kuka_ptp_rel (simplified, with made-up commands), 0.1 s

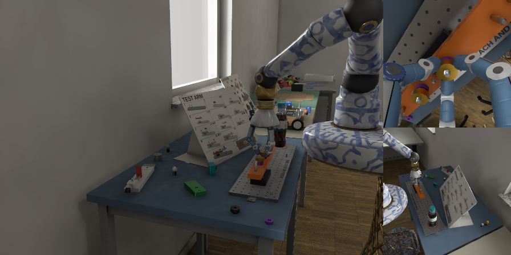R joints -91 55 -73 132 72 56 139, 345 175 102, 0 0 -100, -98 -17 0, 20, tips 0 -17 146, 16 7 146, -17 10 146. Torso joints 584. Base. Camera 154 1239 445, 38 -89 -24, -92 -39 -2

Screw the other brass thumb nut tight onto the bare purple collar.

GRIP(5.0)
SET_thumb({thumb_x 0.0, thumb_y -2.7, thumb_z 1.1})
SET_index({index_x 4.2, index_y 0.7, index_z 1.9})
SET_middle({middle_x -3.5, middle_y 2.5, middle_z 1.4})
